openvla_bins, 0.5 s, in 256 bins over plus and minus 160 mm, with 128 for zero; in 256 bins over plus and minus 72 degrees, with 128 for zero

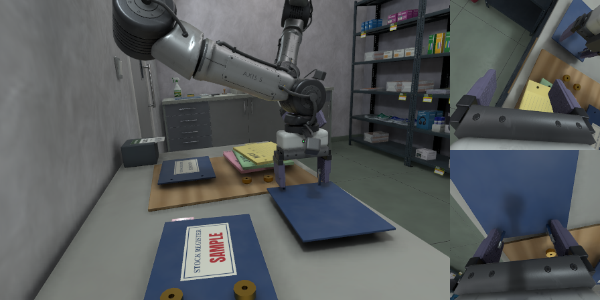R 167 59 604, 7 97 25, -99 10 -9, 85. L 234 -76 792, 29 87 -40, -87 6 -48, 94. Base. Camera 1119, -7 -97 -25

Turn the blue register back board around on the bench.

127 106 113 130 146 133 216 128 128 128 128 128 128 255 128 128 128
